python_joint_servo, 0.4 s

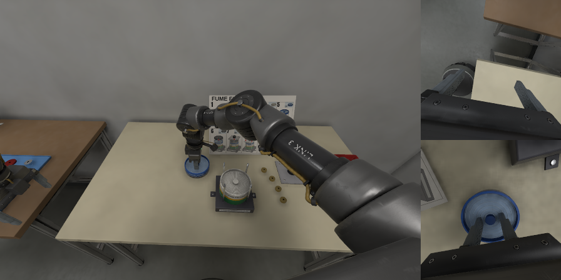R joints 87 -5 -127 49 -59 21 -103, 626 -75 888, 0 0 -100, -96 27 0, 36. L joints 108 57 -122 96 -72 8 21, 501 470 1012, 0 0 -100, 96 -28 0, 110. Torso joints 820. Base. Camera 130 -19 1520, 70 -17 -69, -24 -97 0
right.servo_j([1.524, -0.094, -2.224, 0.853, -1.026, 0.372, -1.801])
right.gripper.move(0.036)
left.servo_j([1.891, 0.990, -2.132, 1.669, -1.265, 0.141, 0.366])
left.gripper.move(0.110)
torso.move(0.820)
base.move(0.000, 0.000, 0.000)

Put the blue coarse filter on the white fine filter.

right.servo_j([1.525, -0.095, -2.226, 0.850, -1.026, 0.375, -1.803])
right.gripper.move(0.012)
